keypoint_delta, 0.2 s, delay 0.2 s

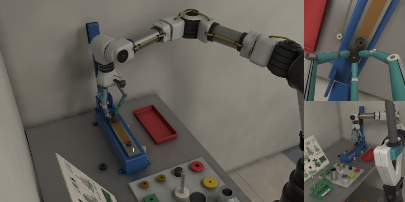R -174 819 1096, 0 100 0, -95 0 -32, 21, tips 0 -18 199, 14 9 199, -14 9 199. Base. Camera 918, -1 57 82, 100 1 0

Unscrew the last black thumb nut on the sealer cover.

R500499500467500514534500490t500518494i477483490m523485490
